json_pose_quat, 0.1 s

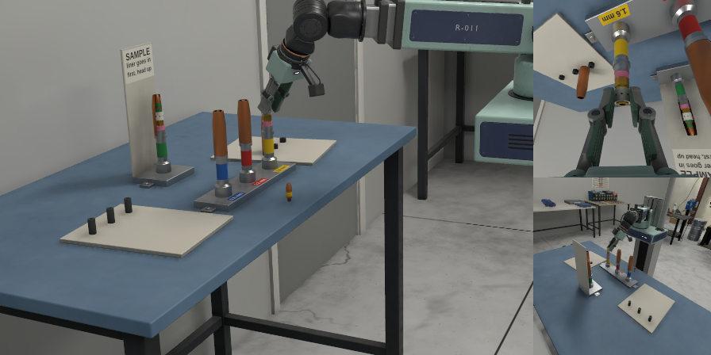R 594 170 996, 52 -20 -83, 36 93 0, 19. Camera -205 1782 1388, 43 -85 -29, -90 -44 -5
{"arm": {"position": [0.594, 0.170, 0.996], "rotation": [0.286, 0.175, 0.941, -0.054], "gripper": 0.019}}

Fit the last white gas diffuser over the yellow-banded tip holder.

{"arm": {"position": [0.594, 0.170, 0.991], "rotation": [0.285, 0.174, 0.941, -0.053], "gripper": 0.011}}
